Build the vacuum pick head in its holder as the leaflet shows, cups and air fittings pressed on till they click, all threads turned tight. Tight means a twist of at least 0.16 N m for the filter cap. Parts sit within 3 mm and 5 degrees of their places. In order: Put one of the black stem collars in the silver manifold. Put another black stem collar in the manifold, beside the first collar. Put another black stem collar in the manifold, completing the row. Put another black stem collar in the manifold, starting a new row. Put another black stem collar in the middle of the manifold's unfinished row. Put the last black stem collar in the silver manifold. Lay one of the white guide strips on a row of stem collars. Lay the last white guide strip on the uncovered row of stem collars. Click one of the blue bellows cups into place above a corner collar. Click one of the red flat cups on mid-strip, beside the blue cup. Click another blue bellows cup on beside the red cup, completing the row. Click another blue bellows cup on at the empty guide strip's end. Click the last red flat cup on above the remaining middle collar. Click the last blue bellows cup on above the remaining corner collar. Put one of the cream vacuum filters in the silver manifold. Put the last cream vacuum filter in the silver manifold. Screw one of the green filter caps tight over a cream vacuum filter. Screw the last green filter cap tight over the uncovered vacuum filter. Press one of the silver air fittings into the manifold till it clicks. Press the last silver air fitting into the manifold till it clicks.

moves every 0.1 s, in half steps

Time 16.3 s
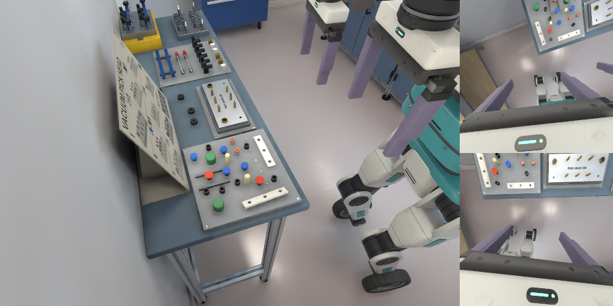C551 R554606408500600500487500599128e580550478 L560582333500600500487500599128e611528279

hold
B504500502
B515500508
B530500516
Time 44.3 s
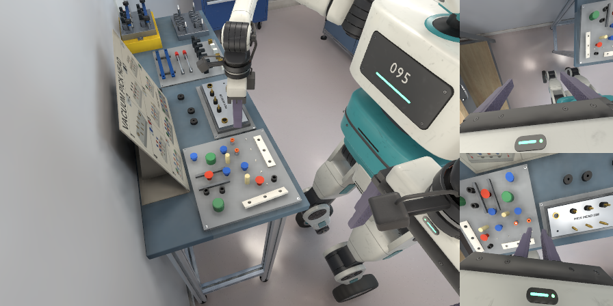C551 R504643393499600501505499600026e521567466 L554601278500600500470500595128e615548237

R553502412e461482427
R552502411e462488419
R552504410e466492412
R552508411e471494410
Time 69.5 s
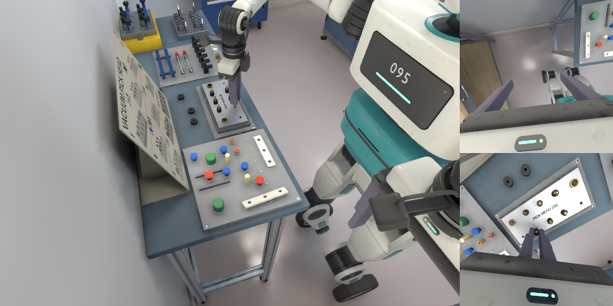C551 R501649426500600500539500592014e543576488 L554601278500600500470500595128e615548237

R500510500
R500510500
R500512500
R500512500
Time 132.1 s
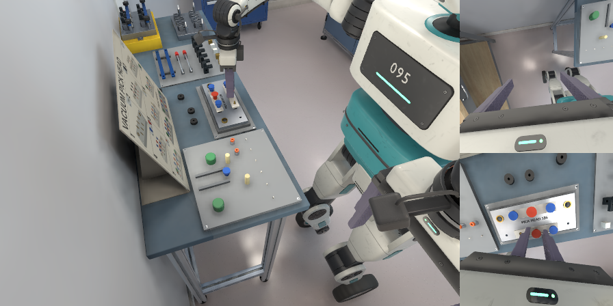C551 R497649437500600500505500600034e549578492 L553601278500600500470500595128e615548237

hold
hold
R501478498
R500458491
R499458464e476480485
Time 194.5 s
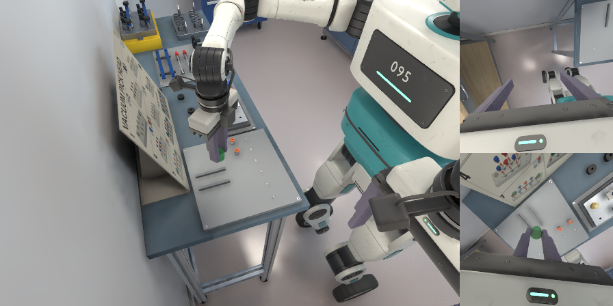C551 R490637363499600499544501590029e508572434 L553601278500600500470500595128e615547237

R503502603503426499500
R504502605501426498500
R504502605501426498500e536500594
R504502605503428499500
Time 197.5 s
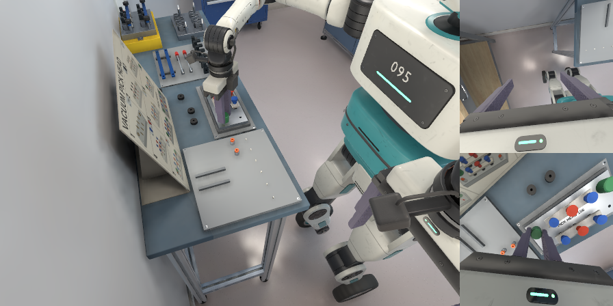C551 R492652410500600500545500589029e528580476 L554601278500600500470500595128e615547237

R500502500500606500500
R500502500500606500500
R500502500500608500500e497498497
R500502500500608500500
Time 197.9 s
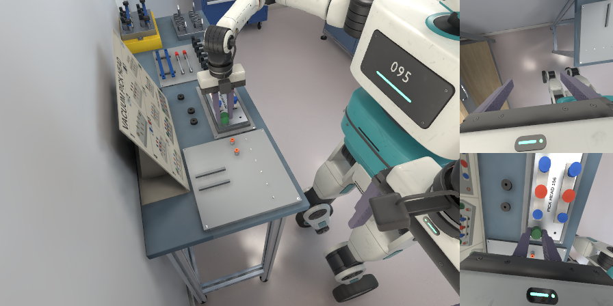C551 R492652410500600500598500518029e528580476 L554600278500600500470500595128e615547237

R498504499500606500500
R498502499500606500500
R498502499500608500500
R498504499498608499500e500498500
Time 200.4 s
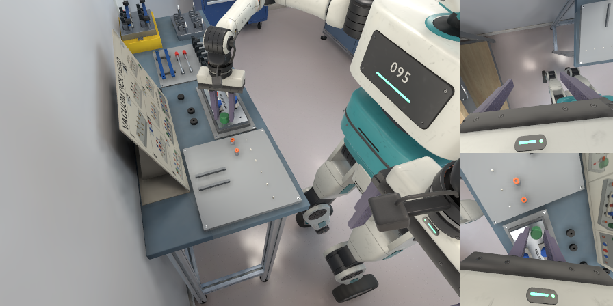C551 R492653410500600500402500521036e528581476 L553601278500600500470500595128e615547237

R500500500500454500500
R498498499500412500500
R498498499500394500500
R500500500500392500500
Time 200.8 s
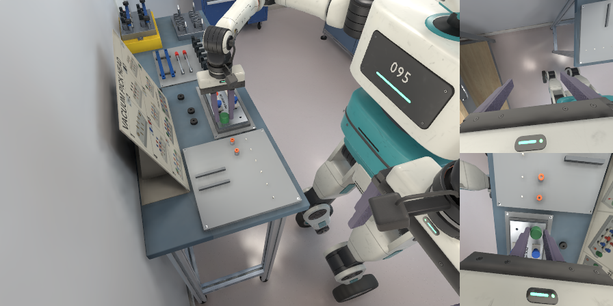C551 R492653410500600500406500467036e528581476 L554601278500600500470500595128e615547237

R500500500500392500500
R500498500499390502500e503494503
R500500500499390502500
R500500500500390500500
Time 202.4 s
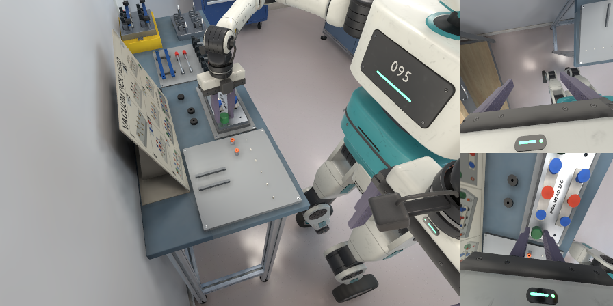C551 R492653410500600500586500551036e528580476 L554601278500600500470500595128e615547237

R500500500500390500500
R500500500500392500500
R500500500500392500500
R499500502500390500500e498494499
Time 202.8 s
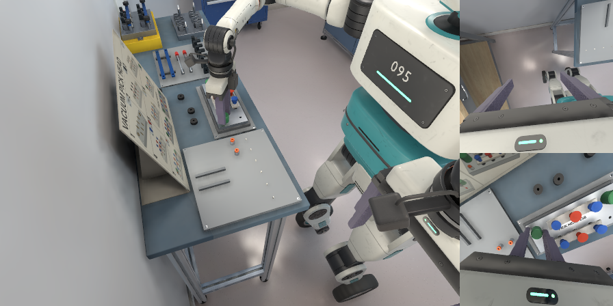C551 R492653410500600499521501598036e528580476 L554601278500600500470500595128e615547237

R499500502502390501500
R500500500502392501500
R501500498500392500500
R500500500500398500500
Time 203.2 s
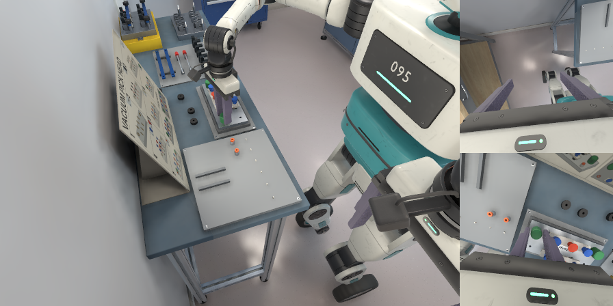C551 R492653410500600500442500581036e528580476 L554601278500600500470500595128e615547237

R500500500500436500500
hold
hold
R500500500500500500485
hold
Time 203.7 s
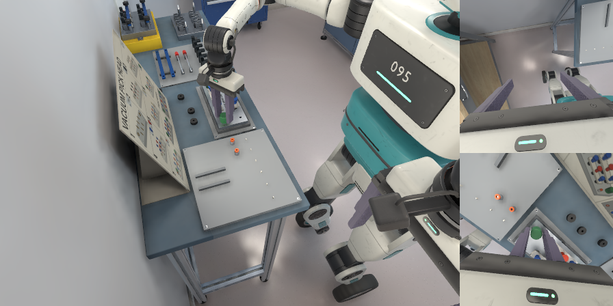C551 R492653410500600500421500562036e528580476 L554601278500600500470500595128e615547237

hold
hold
hold
hold
R500500500500508500500
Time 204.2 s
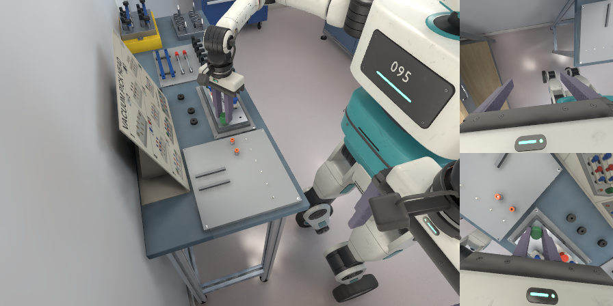C551 R492653410500600500421500562029e528580476 L554601278500600500470500595128e615547237

R500500500500546500500
R500500500500588500500e498494499
R500500500500606500500
R500500500500608500500
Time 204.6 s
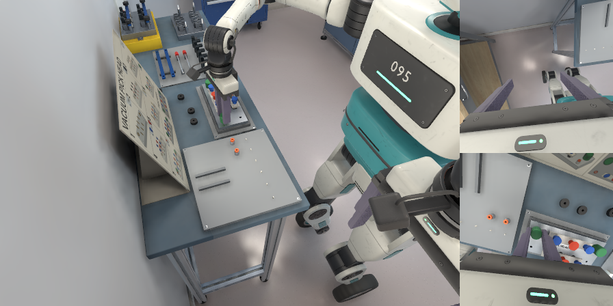C551 R492653410500600500465500594029e528580476 L554601278500600500470500595128e615547237

R500500500500608500500
R500500500500610500500
R501500498500610500500
R501500498500610500500e498496499
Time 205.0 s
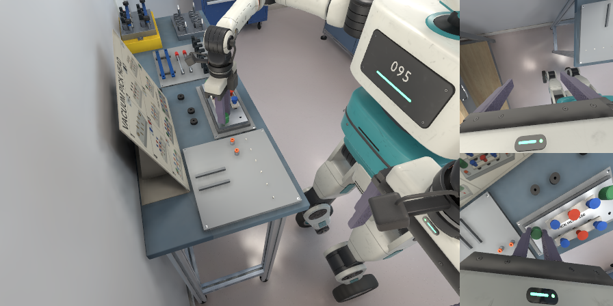C551 R492653410500600500546500589029e528581476 L554601278500600500470500595128e615547237

R501500498500608500500
R501500498498608499500
R501500498498610499500
R501500498500610500500
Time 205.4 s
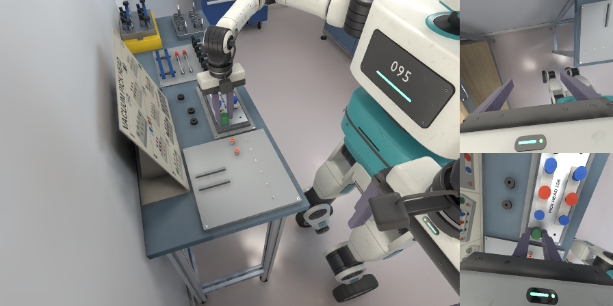C551 R492653410500600500597500526029e528580476 L554601278500600500470500595128e615547237

R501500498500610500500e498496499
R499500497498610499500
R499500497500608500500
R499500497500608500500
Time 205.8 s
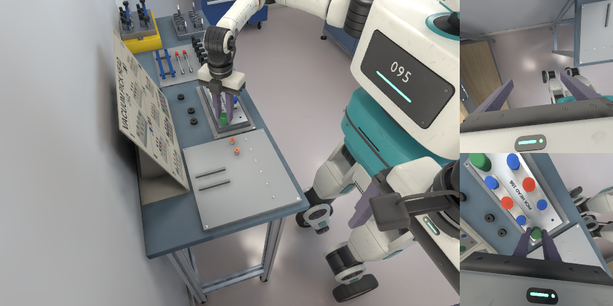C551 R492653410500600501584500446029e528580476 L554601278500600500470500595128e615547237

R499500497499610502500
R499500497499610502500e500498500
R498500499499610502500
R498500499499610502500
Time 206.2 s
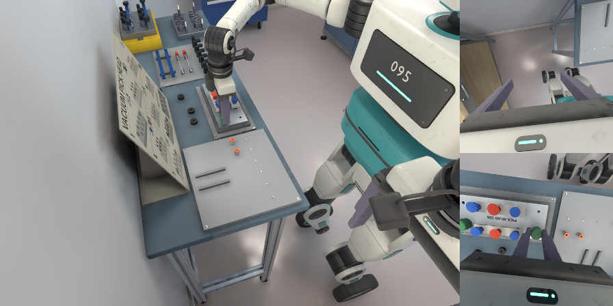C551 R492653410500600500516500401029e528581476 L554600278500600500470500595128e615547237

R498500499500610500500
R498500499500608500500e498494499
R498500499499608502500
R498500499500610500500
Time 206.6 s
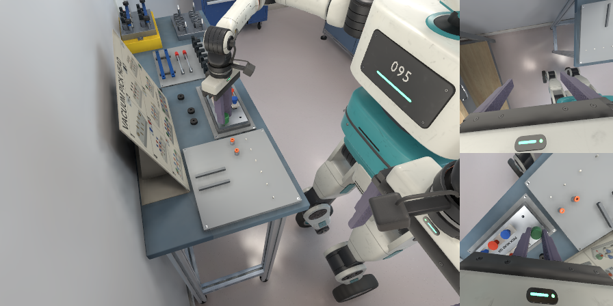C551 R492653410500600500438500421029e528580476 L554601278500600500470500595128e615547237

R498500499500610500500
R497500501500610500500
R499500502500610500500
R499500502502602501500
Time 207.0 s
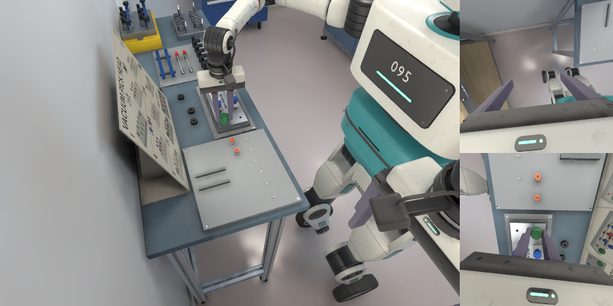C551 R492653410500600500400500493029e528581476 L554601278500600500470500595128e615547237

R500500500500562500500e497494497
R500500500500522500500
hold
hold
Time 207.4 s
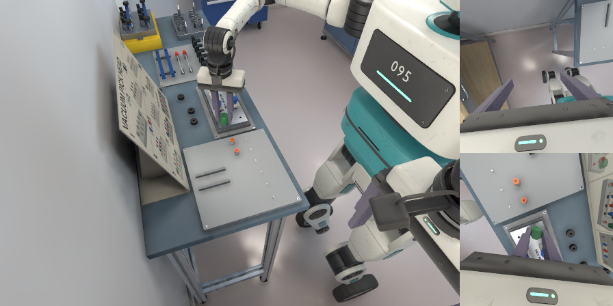C551 R492653410500600500402500521029e528581476 L554601278500600500470500595128e615547237

R500500500500500500510
R500500500500500500507
hold
hold
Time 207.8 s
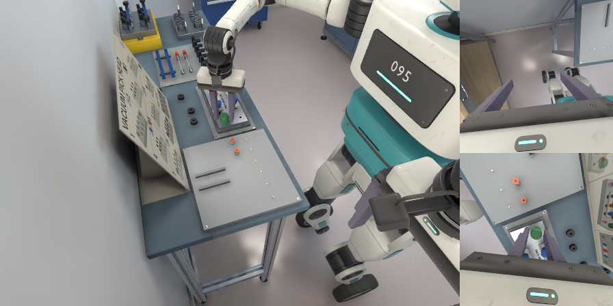C551 R492653410500600500402500521039e528581476 L554601278500600500470500595128e615547237

R500500500500492500500
R500500500500454500500
R500500500500412500500
R500500500500394500500
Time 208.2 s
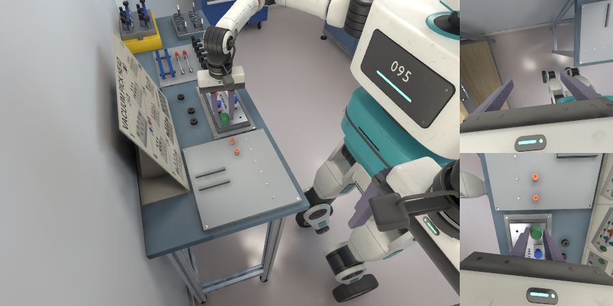C551 R492653410500600500403500477036e528581476 L554601278500600500470500595128e615547237

R500500500500392500500
R500502500499390502500
R500502500499390502500e500496500
R500500500500390500500
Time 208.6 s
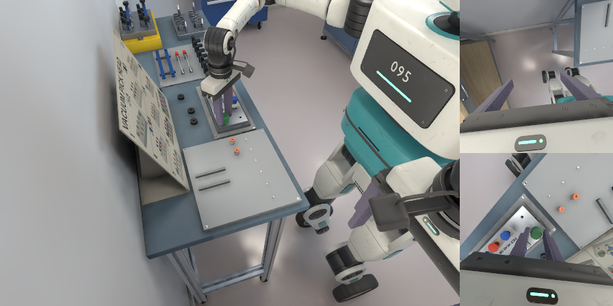C551 R492653410500600500452500412036e528581476 L554601278500600500470500595128e615547237

R500498500500390500500
R502500501500392500500
R499500502500392500500e501494503
R500500500500390500500
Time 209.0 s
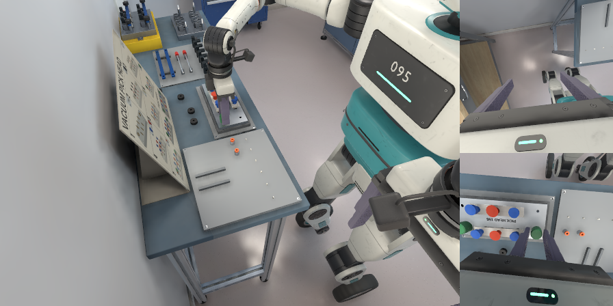C551 R492653410500600500532500405036e528580476 L554600278500600500470500595128e615547237

R500500500500390500500
R500500500500392500500
R500500500500392500500
R500500500500390500500
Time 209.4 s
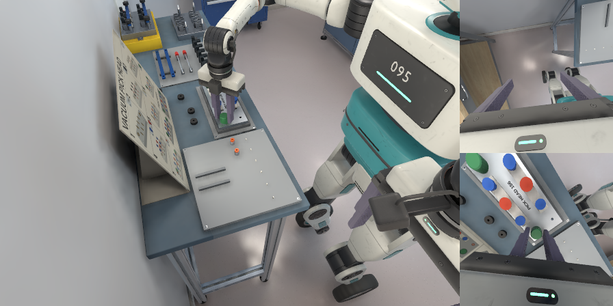C551 R492653410500600500592500460036e528581476 L554601278500600500470500595128e615547237

R500500500500390500500e501494503
R500500500500392500500
R500500500500392500500
R500500500500390500500
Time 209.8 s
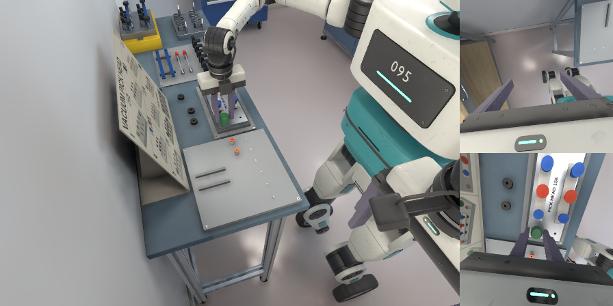C551 R492653410500600500591500541036e528580476 L554601278500600500470500595128e615547237

R500500500500390500500
R500500500500392500500e498494499
R500500500500392500500
R500500500500390500500
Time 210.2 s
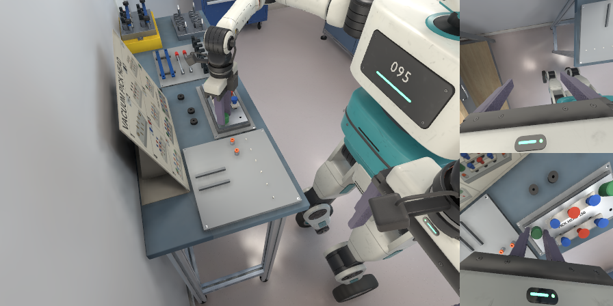C551 R492653410500600500531500595036e528580476 L554601278500600500470500595128e615547237

R500500500500390500500
R500500500500392500500
R500500500500392500500
R500500500502390501500e498494499
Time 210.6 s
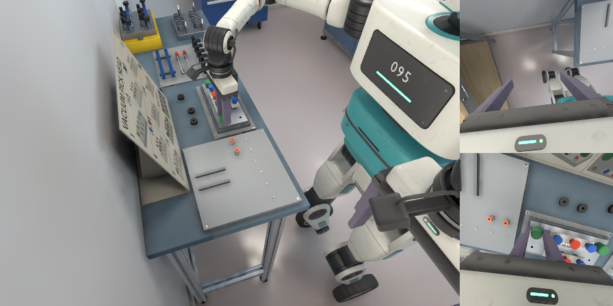C551 R492653410500600499451501587036e528581476 L554601278500600500470500595128e615547237

R500500500502398501500
R500500500500436500500
hold
hold
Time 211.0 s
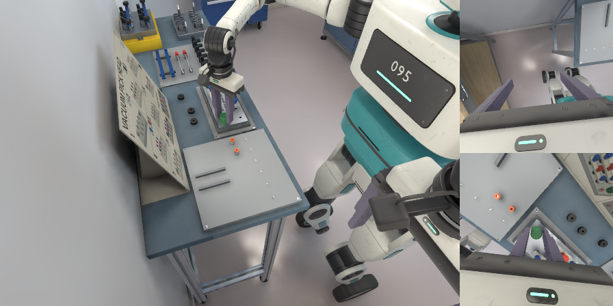C551 R492653410500600500421500562036e528580476 L554601278500600500470500595128e615546237

R500500500500500500485
hold
hold
hold
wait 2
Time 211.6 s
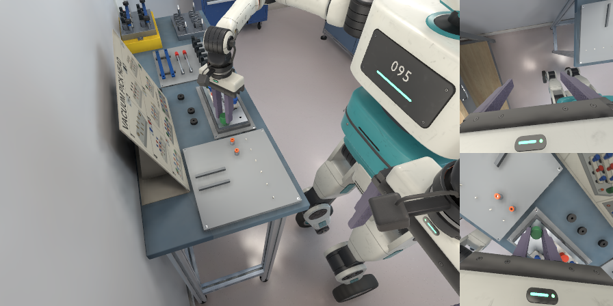C551 R492653410500600500421500561029e528580476 L554601278500600500470500595128e615546237

R500500500500508500500
R500500500500546500500
R500500500500588500500
R500500500500606500500
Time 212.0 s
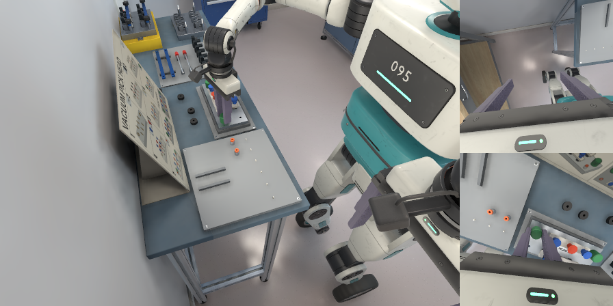C551 R492653410500600500447500585029e528580476 L554601278500600500470500595128e615546237

R500500500500608500500e498496499
R500500500500610500500
R500500500500610500500
R500500500500610500500
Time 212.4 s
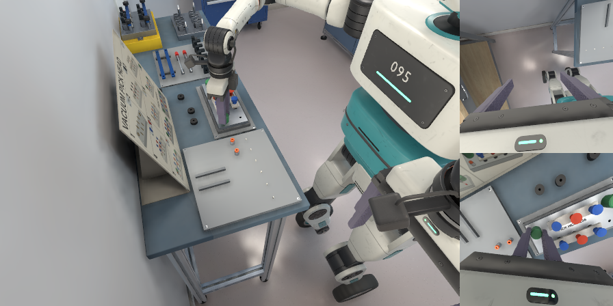C551 R492653410500600500537500593029e528580476 L553601278500600500470500595128e615547237

R500500500500610500500
R500500500500608500500e498494499
R500500500500608500500
R500500500500610500500
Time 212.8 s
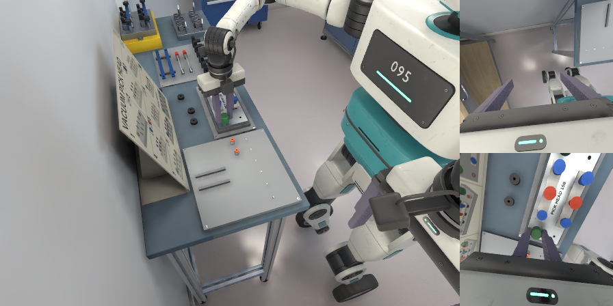C551 R492653410500600500593500536029e528580476 L554601278500600500470500595128e615547237

R500500500500610500500
R500500500500610500500
R500500500500610500500
R500500500500608500500e501496503
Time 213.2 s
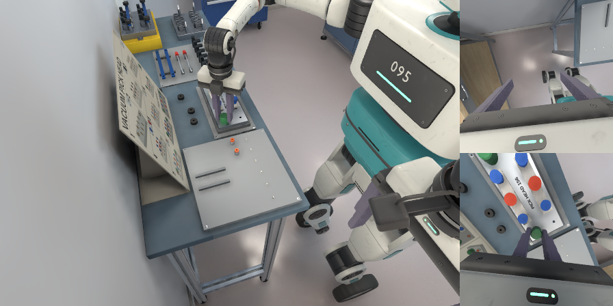C551 R492653410500600500593500464029e528581476 L554601278500600500470500595128e615547237

R500500500500608500500
R500500500500610500500
R500500500500610500500
R500500500500610500500
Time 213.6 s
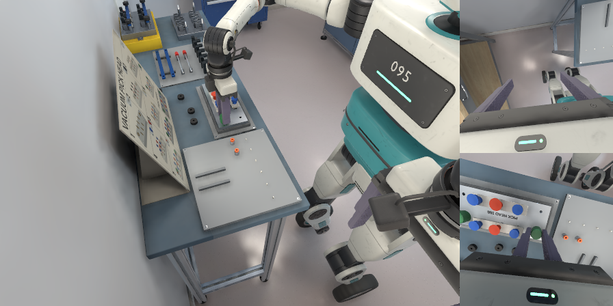C551 R492653410500600500527500404029e528581476 L554601278500600500470500595128e615547237

R500500500500610500500e501496503
R500500500500608500500
R500500500500608500500
R500500500500610500500
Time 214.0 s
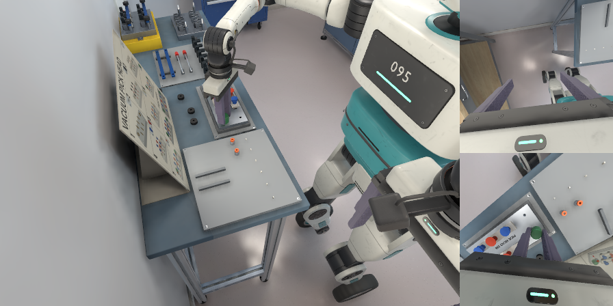C551 R492653410500600500447500415029e528581476 L554601278500600500470500595128e615547237

R500500500500610500500
R500500500500610500500e500498500
R500500500500610500500
R500500500500608500500
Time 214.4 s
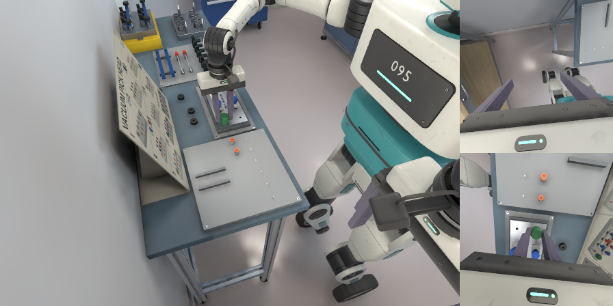C551 R492653410500600500402500483029e528581476 L554601278500600500470500595128e615546237

R500500500500602500500
R500500500500564500500
hold
hold
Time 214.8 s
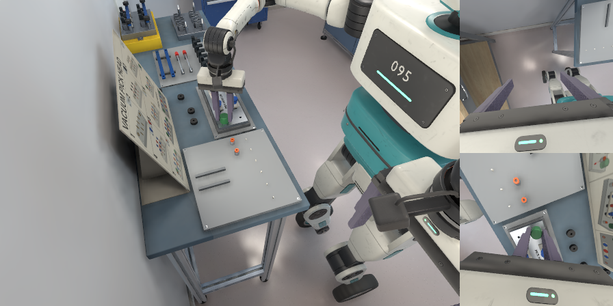C551 R492653410500600500402500521029e528582476 L554601278500600500470500595128e615546237

R500500500500500500500
R500500500500500500510
R500500500500500500507
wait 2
R500500500500494500500
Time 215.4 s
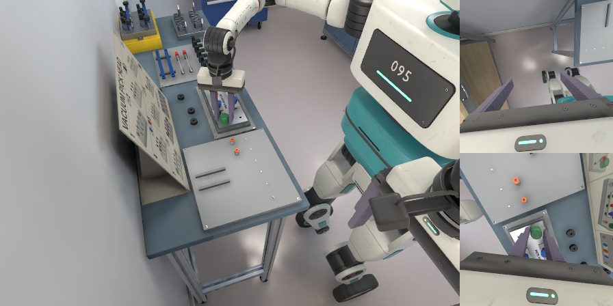C551 R492653410500600500402500521036e528582476 L554601278500600500470500595128e615546237

R500500500500462500500
R500500500500426500500e498492499
R500500500500412500500
R500498500500410500500
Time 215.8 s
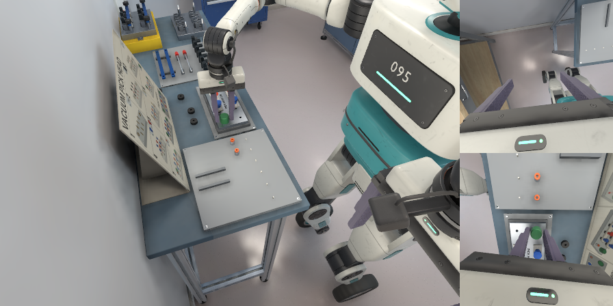C551 R492653410500600500403500475036e528581476 L554601278500600500470500595128e615547237

R500500500500408500500
R500500500500408500500
R500500500499408502500
R500500500499410502500
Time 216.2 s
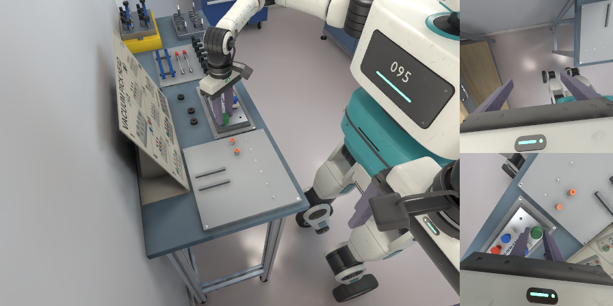C551 R492653410500600500442500419036e528581476 L553601278500600500470500595128e615547237

R500500500500410500500e498492499
R500500500500408500500
R498500499500408500500
R500500500500416500500
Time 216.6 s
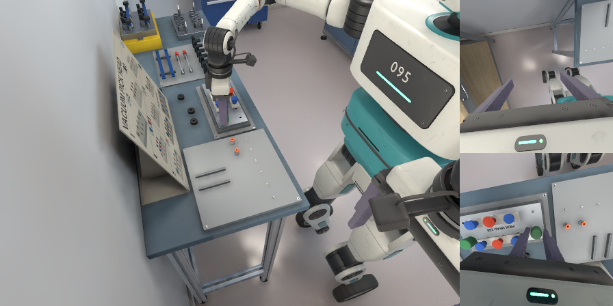C551 R492653410500600500508500400036e528581476 L554601278500600500470500595128e615547237

R500500500500448500500
R500500500500482500500
R500500500
R500500500500500500485
hold
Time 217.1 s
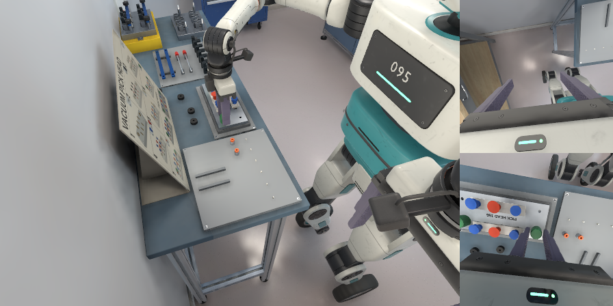C551 R492653410500600500531500405036e528581476 L554601278500600500470500595128e615547237

hold
hold
hold
hold
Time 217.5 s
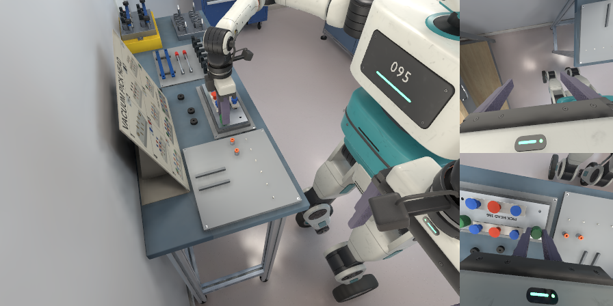C551 R492653410500600500531500405029e528581476 L554601278500600500470500595128e615547237

R500500500500508500500
R500500500500546500500
R500500500500588500500
R500500500500606500500
